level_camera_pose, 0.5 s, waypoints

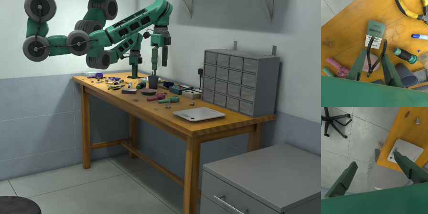R 4 243 1611, 0 100 0, 38 0 93, 104. L -147 418 2221, 1 100 0, 15 0 99, 41. Base. Camera 1254, 1 26 97, 100 -3 0
R501561653500600500538500593104 L463605805501600500515500599041 B500500500

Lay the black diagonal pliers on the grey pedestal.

R502560651500600500538500593104 L464605804500600500515500599025 B590436403
